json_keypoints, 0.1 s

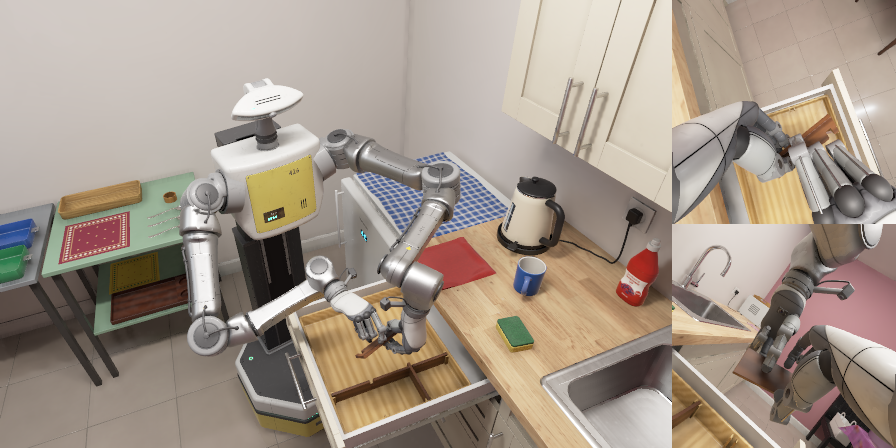R 635 -12 1016, 61 6 -79, 79 8 61, 23, tips 15 23 122, 17 75 123, 7 48 68, -11 47 60. L 642 21 1014, -69 -15 -71, -72 1 69, 4, tips 16 -38 134, 25 -59 135, 7 -57 135, -11 -44 68. Base. Camera 1227 -428 1955, -69 38 -61, 52 85 -6
{"right": {"points": [562.0, -18.5, 1111.1, 618.0, -13.4, 1002.9, 651.6, -10.1, 1028.9], "thumb": [15.1, 22.9, 122.4], "index": [17.4, 75.3, 123.0], "middle": [6.6, 48.2, 67.7], "ring": [-10.8, 46.6, 59.8]}, "left": {"points": [724.0, 39.0, 1099.2, 633.2, 20.6, 1021.9, 650.2, 20.4, 1005.6], "thumb": [16.5, -38.0, 134.0], "index": [25.2, -58.8, 135.5], "middle": [6.7, -56.7, 135.4], "ring": [-10.7, -43.7, 68.2]}, "base": [0.0, 0.0, 0.000]}

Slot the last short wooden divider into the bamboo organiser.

{"right": {"points": [557.9, -18.9, 1117.1, 611.5, -14.0, 1007.2, 649.7, -10.3, 1036.7], "thumb": [14.1, 17.9, 122.4], "index": [16.4, 81.3, 123.0], "middle": [6.6, 47.2, 73.7], "ring": [-10.8, 44.6, 64.8]}, "left": {"points": [724.1, 39.1, 1099.3, 634.7, 20.7, 1020.8, 649.1, 20.5, 1007.0], "thumb": [18.1, -50.5, 130.2], "index": [24.2, -52.8, 132.5], "middle": [6.0, -50.5, 132.8], "ring": [-10.7, -43.7, 65.2]}}
